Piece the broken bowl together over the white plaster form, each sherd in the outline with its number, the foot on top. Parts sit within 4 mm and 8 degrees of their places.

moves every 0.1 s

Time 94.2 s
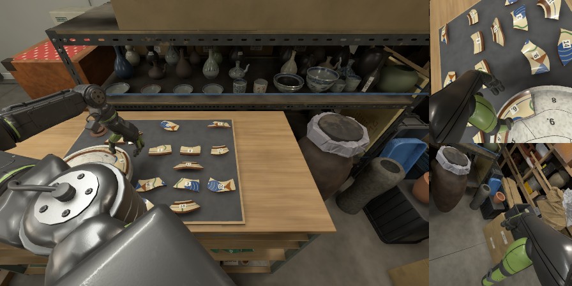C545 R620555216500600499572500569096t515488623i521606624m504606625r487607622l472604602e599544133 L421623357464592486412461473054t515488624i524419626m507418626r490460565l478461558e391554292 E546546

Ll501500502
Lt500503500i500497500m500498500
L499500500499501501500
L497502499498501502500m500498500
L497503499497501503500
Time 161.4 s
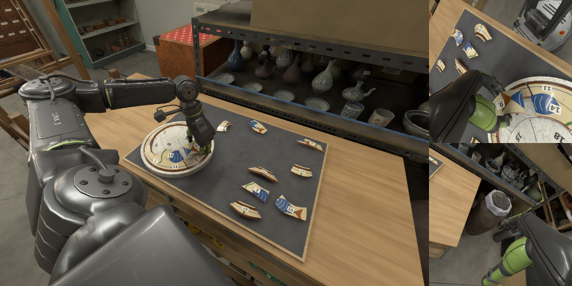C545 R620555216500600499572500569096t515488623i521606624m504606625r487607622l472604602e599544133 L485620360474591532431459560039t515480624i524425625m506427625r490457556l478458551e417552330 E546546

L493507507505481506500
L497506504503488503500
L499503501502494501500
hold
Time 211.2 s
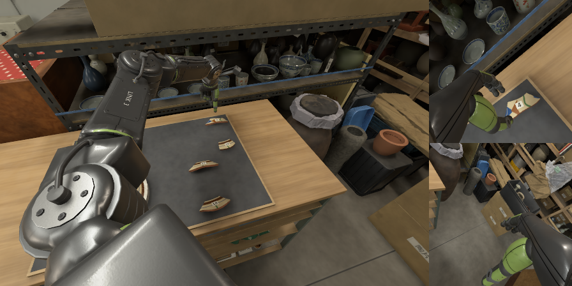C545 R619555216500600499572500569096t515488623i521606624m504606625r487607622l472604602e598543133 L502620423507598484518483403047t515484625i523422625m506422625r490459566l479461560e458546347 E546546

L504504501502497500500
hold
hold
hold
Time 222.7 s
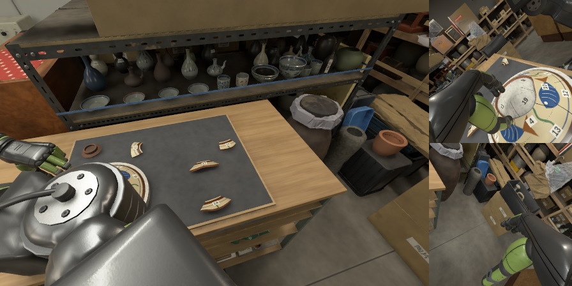C545 R620555217500600499572500569096t515488623i521606624m504606625r487607622l472604602e599544134 L394610322533594497406533510047t515484625i524422625m507423626r490460566l478461560e388555267 E546546

L558492527506518504500
L558495527505518504500
L559498527504519504500
L560500527503519504500
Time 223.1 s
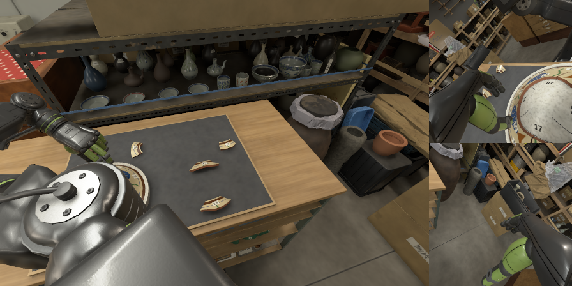C545 R620555216500600499572500569096t515488623i521606624m504606625r487607622l472604602e599544133 L419608333526597496411525538047t515484625i524422625m507423626r490460566l478461560e388553277 E546546

L559502527501519503500
L559503527500519502500
L559504527498519502500
L558505526497519501500
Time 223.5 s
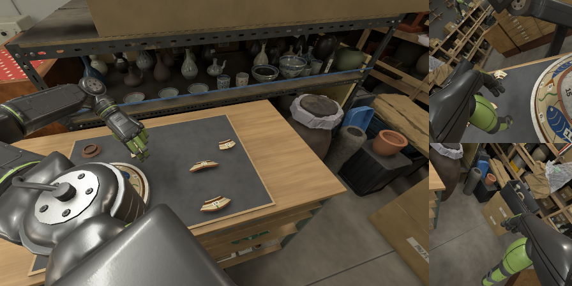C545 R620555216500600499572500569096t515488623i521606624m504606625r487607622l472604602e599543133 L444610344520597489425522562047t515484625i524422625m507423626r490460566l478461560e394553300 E546546

L559507526496519500500
L559508525495519499500
L560510524494519499500
L558512523494518498500
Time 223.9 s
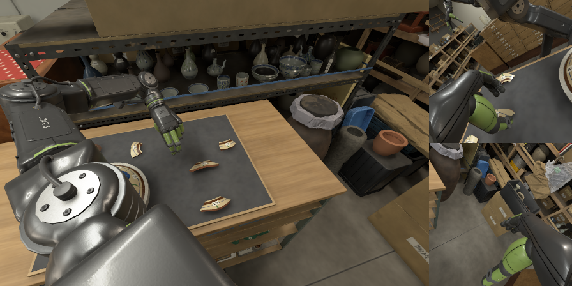C545 R620555216500600499572500569096t515488623i521606624m504606625r487607622l472604602e599543133 L469614354515596476445528579047t515484625i524422625m507423626r490460566l478461560e415552328 E546546

L553515520494518497500
L545515515493517497500
L531512508495513497500
L518509503497508498500
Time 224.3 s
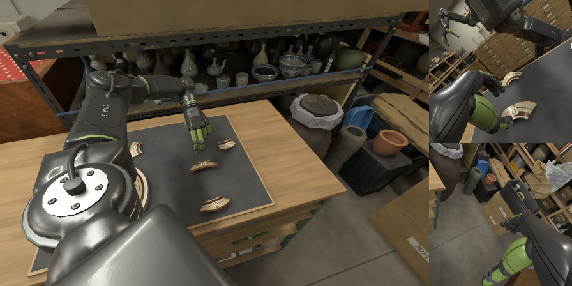C545 R620555216500600499572500569096t515488623i521606624m504606625r487607622l472604602e598543132 L487620360512592464466538586047t515484625i524422625m507423626r490460566l478461560e441556343 E546546

L507504500
hold
hold
hold
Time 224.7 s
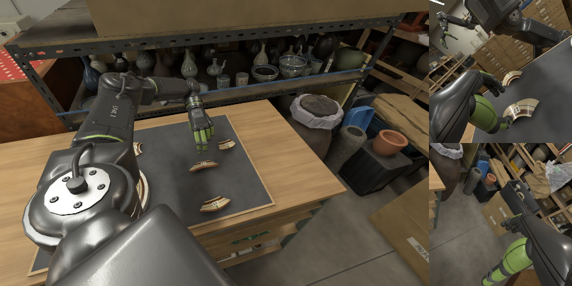C545 R620555216500600499572500569096t515488623i521606624m504606625r487607622l472604602e598543133 L489621360511592462469539587047t515484625i524422625m507423626r490460566l478461560e445557344 E546546

hold
hold
L499499499
L498499499
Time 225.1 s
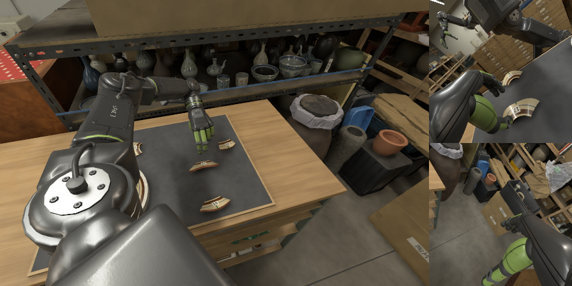C545 R620555216500600499572500569096t515488623i521606624m504606625r487607622l472604602e598543133 L489621360511592463469539587047t515484625i524422625m507423626r490460566l478461560e445557344 E546546

hold
hold
hold
L500506496
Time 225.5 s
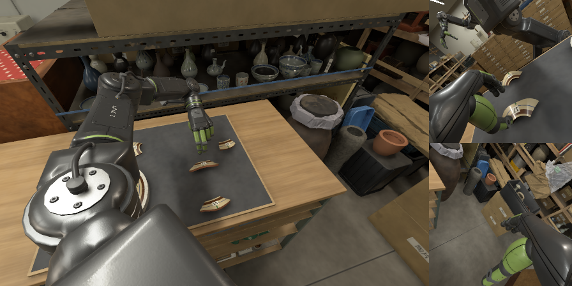C545 R620555216500600499572500569096t515488623i521606624m504606625r487607622l472604602e598543133 L489621360511592463469539587047t515484625i524422625m507423626r490460566l478461560e445557344 E546546

L501514493
L502521490501501500500
L503524490e504506501
Re500500500 L502523490e505505501
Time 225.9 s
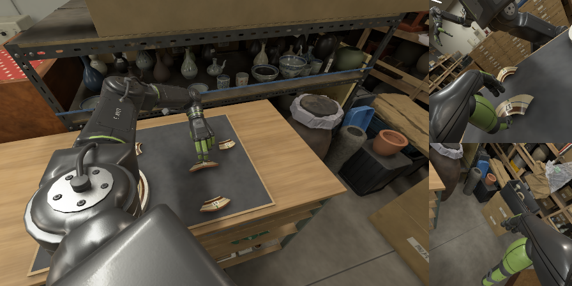C545 R620555216500600499572500569096t515488623i521606624m504606625r487607622l472604602e599544133 L490631356511592463470538587047t515484625i524422625m507423626r490460566l478461560e445559344 E546546

L502519491
L501514493
L500510495t500493500i500506500m500506500
L500504498t500498500i500501500m500501500
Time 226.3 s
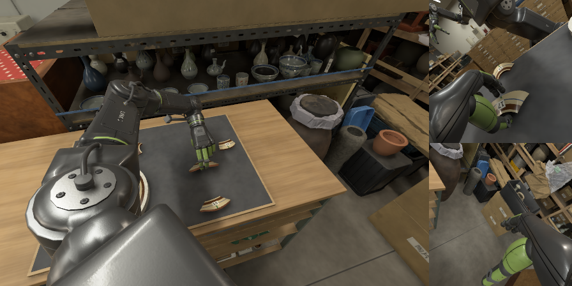C545 R620555216500600499572500569096t515488623i521606624m504606625r487607622l472604602e598543133 L490637354511592463470538587041t515482625i524425625m507426626r490460566l478461560e446562344 E546546

L500501499t500493499i500503500m500503499r500500499l500499499
Lt501489498i499505499m500505498r500500497l501500497
Lt501488498i499506499m500507498l501499497
L500499499t501491498i500505499r500500497
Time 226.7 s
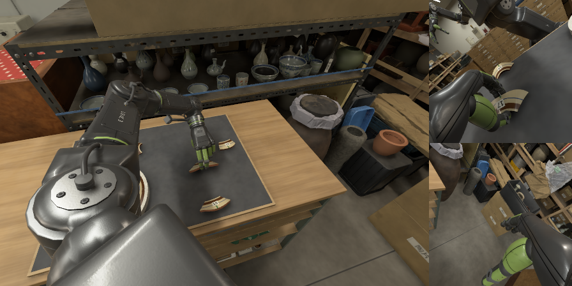C545 R620555216500600499572500569096t515488623i521606624m504606625r487607622l472604602e598543133 L490637354511592463470538587032t516475624i523428625m507428624r490460563l479461557e447562344 E546546

Lm500506499r500500497l501500497
Lt500492499i500504500l500500498
Lr500500497l500500498
Lt500491498i499504499r500500497l500500498
L500496499t500490498i500505499m499506499l500499498
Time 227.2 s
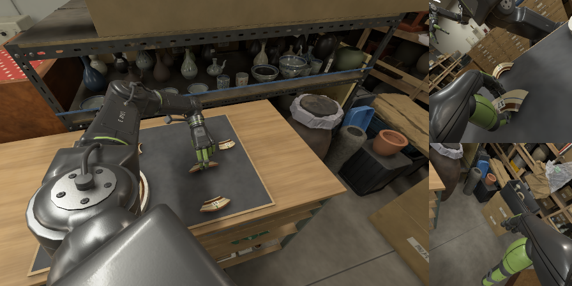C545 R620555216500600499572500569096t515488623i521606624m504606625r487607622l472604602e598543133 L490637354511592463470538587031t516475624i523429625m507429625r491460559l479460554e447562344 E546546

L499491499
L499484499r499499499l500499498
L499480500
L500477499
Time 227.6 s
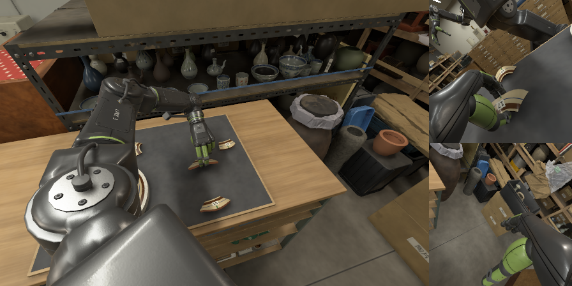C545 R620555216500600499572500569096t515488623i521606624m504606625r487607622l472604602e598543133 L490632354511592463470538587031t516475624i524430625m506429625r490459557l478459552e444559343 E546546

L499476499r500499499l500499499
L499476499
L500477499
L500483499t499490498r500498499
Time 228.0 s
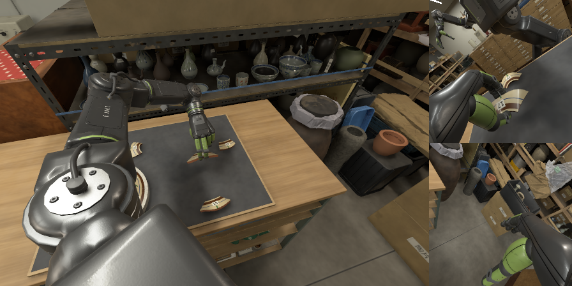C545 R620555216500600499572500569096t515488623i521606624m504606625r487607622l472604602e598543133 L490622354511592463469538587031t516475624i524430625m506429625r490459556l478458551e440556342 E546546

L500489500
L499495500
hold
hold
